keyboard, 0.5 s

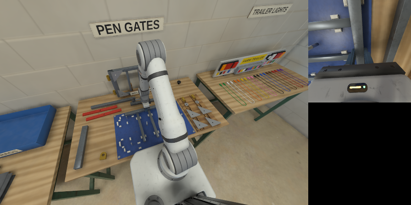R -74 743 529, 0 100 0, -31 0 95, 25. Base. Camera 776, 0 78 63, 100 0 0

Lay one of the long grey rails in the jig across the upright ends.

> f13 s1 x25
